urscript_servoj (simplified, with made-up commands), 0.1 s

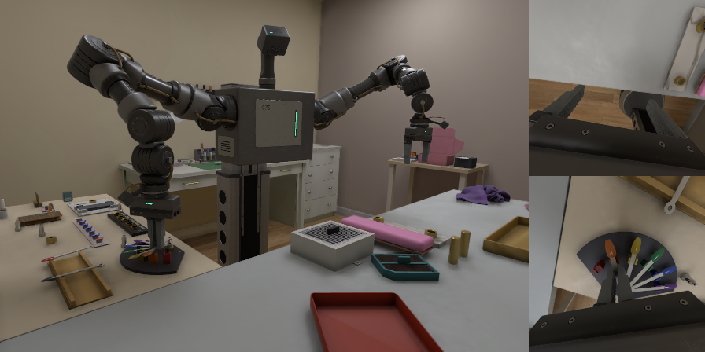R joints -30 113 -3 122 -50 1 -4, 329 -525 52, -1 0 -100, -75 -66 0, 6. L joints -35 129 34 119 -67 23 146, 433 419 212, 0 0 -100, 0 -100 0, 110. Torso joints 669. Base. Camera 1108 -757 365, -80 57 -18, 58 82 2
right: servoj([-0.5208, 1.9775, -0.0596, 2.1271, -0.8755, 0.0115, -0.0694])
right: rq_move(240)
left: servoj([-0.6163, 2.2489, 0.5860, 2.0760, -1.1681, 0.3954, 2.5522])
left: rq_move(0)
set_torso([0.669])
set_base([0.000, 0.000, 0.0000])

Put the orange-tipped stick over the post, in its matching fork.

right: servoj([-0.5365, 1.9743, -0.0531, 2.1237, -0.8696, 0.0036, -0.0710])
right: rq_move(254)
set_base([0.000, 0.000, 0.0002])
